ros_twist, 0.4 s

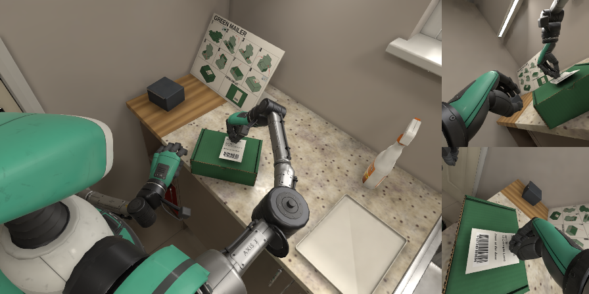R 592 -9 1004, -1 1 -100, 14 99 1, 0, tips 16 41 124, 21 50 125, 4 49 124, -13 51 122, -27 53 110. L 389 62 1047, 76 24 -61, -58 -18 -79, 18, tips 15 -30 125, 21 -63 126, 4 -64 125, -12 -64 122, -28 -66 110. Base. Camera 9 -299 1708, 56 33 -76, 56 -83 5

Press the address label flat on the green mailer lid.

right_twist: {linear: {x: -0.042, y: -0.014, z: 0.057}, angular: {x: 0.00, y: 0.00, z: 0.00}}
right_gripper: {position: 0.000}
right_thumb: {thumb_x: 0.000, thumb_y: 0.000, thumb_z: 0.000}
right_index: {index_x: 0.000, index_y: 0.000, index_z: 0.000}
right_middle: {middle_x: 0.000, middle_y: 0.000, middle_z: 0.000}
right_ring: {ring_x: 0.000, ring_y: 0.000, ring_z: 0.000}
right_little: {little_x: 0.000, little_y: 0.000, little_z: 0.000}
left_twist: {linear: {x: 0.000, y: 0.000, z: 0.000}, angular: {x: 0.00, y: 0.00, z: 0.00}}
left_gripper: {position: 0.019}
left_thumb: {thumb_x: 0.000, thumb_y: 0.000, thumb_z: 0.000}
left_index: {index_x: 0.000, index_y: 0.000, index_z: 0.000}
left_middle: {middle_x: 0.000, middle_y: 0.000, middle_z: 0.000}
left_ring: {ring_x: 0.000, ring_y: 0.000, ring_z: 0.000}
left_little: {little_x: 0.000, little_y: 0.000, little_z: 0.000}
cmd_vel: {linear: {x: 0.000, y: 0.000}, angular: {z: 0.000}}
